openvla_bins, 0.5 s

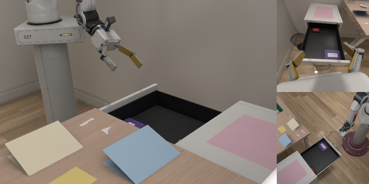R -36 -91 1182, 60 74 -32, -59 13 -80, 144. Camera 605, -5 -91 -41

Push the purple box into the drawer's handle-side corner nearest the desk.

done
